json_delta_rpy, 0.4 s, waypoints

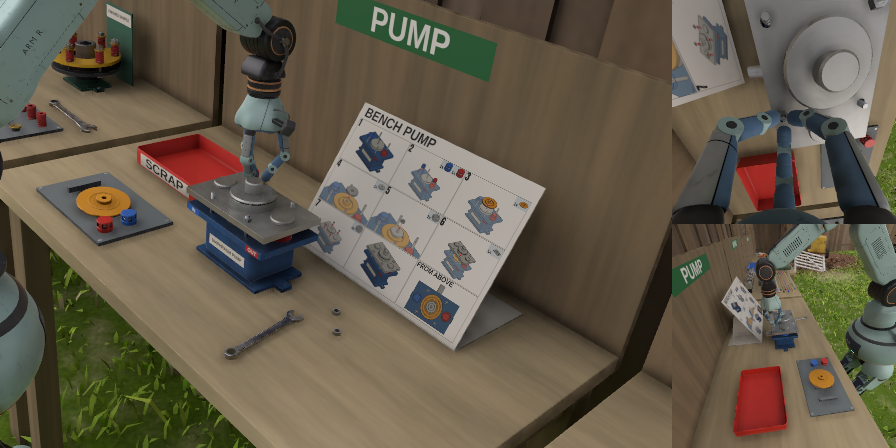R 501 -31 149, -5 -7 -100, -78 62 0, 11, tips 0 -14 146, 11 6 146, -11 7 146. Base. Camera -324 -1022 758, 64 60 -48, 73 -68 12

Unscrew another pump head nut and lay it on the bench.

{"arm": {"position": {"x": -0.2, "y": 0.0, "z": 1.4}, "rotation": {"roll": -0.7, "pitch": -4.0, "yaw": -52.1}, "grip": 0.10, "thumb": {"thumb_x": 0.0, "thumb_y": -0.7, "thumb_z": 0.1}, "index": {"index_x": 1.2, "index_y": 0.8, "index_z": 0.3}, "middle": {"middle_x": -1.0, "middle_y": 0.8, "middle_z": 0.2}}}
